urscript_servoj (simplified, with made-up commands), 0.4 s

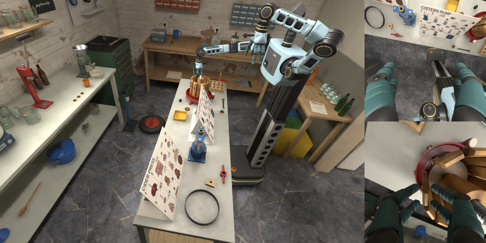R joints 62 44 -64 62 -110 83 83, 572 -361 212, 3 0 -100, -36 93 -1, 21, tips 19 -19 131, 19 19 131, -19 18 131, -19 -18 131. L joints -4 140 35 97 -35 102 -58, 368 258 646, 0 0 -100, 0 -100 0, 112, tips 19 66 131, 19 -66 131, -19 -66 131, -19 66 131. Torso joints 923. Base. Camera 802 1225 1022, -6 -75 -66, -100 3 6
right: servoj([1.0736, 0.7714, -1.1214, 1.0805, -1.9250, 1.4532, 1.4514])
right: rq_move(206)
right: set_thumb([0.019, -0.019, 0.131])
right: set_index([0.019, 0.019, 0.131])
right: set_middle([-0.019, 0.018, 0.131])
right: set_ring([-0.019, -0.018, 0.131])
left: servoj([-0.0693, 2.4411, 0.6153, 1.6988, -0.6177, 1.7860, -1.0104])
left: rq_move(0)
left: set_thumb([0.019, 0.066, 0.131])
left: set_index([0.019, -0.066, 0.131])
left: set_middle([-0.019, -0.066, 0.131])
left: set_ring([-0.019, 0.066, 0.131])
set_torso([0.923])
set_base([0.000, 0.000, 0.0000])

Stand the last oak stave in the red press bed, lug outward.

right: servoj([1.1409, 0.8641, -1.0946, 1.2253, -1.8804, 1.5816, 1.3871])
left: servoj([-0.0683, 2.4409, 0.6155, 1.6998, -0.6173, 1.7862, -1.0097])
set_base([0.000, 0.000, -0.0003])
